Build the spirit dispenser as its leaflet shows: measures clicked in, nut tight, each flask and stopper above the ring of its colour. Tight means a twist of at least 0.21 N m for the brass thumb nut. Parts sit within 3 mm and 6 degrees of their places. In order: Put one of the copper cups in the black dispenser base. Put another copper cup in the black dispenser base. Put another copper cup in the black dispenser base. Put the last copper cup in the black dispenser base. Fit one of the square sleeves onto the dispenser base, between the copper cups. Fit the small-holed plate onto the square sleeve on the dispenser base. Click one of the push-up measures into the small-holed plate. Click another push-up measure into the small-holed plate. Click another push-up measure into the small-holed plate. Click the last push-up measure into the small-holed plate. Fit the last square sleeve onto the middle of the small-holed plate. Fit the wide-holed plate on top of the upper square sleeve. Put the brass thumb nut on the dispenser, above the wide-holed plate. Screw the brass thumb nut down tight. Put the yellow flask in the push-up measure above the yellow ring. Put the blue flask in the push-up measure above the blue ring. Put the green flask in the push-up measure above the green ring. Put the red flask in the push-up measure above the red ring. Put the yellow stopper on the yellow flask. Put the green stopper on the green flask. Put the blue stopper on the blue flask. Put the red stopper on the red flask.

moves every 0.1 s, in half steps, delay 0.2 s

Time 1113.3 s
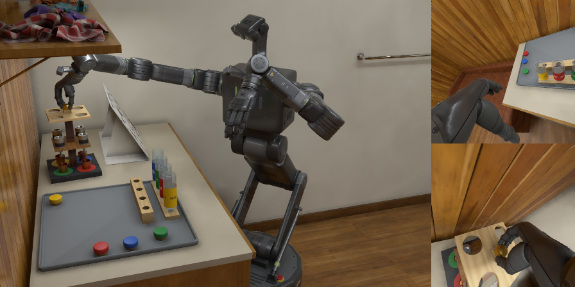C522 R351637688500600500413500550020t513529624i523563625m506565625r490543556l478542551e419611738 L518631609500600501550499587096t515512623i521394624m504394625r487393622l472396602e595627620

R504496505500510500500
R504496505500512500500
R504496505500512500500
R504496505500512500500
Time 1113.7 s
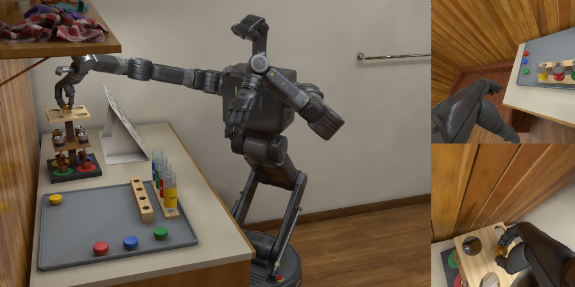C522 R351637688500600500415500553020t513529624i523563625m506565625r490543556l478542551e419610737 L518631609500600500550499587096t515512623i521394624m504394625r487393622l472396602e595627620

R504496505500510500500
hold
hold
R503496506501504498500t512535484
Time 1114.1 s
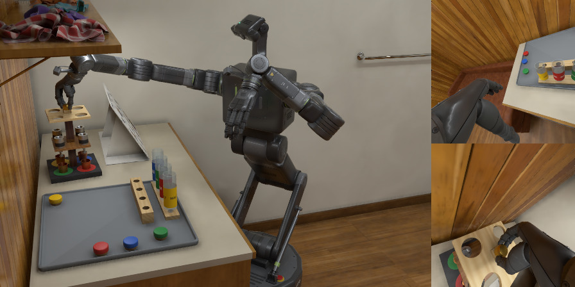C522 R351637688499600499418500557020t513529624i523563625m506565625r490543556l478542551e420610735 L518631609500600501550499587096t515512623i521394624m504394625r487393622l472396602e595627620

hold
hold
hold
R504496505t509527490i498487496m500487495
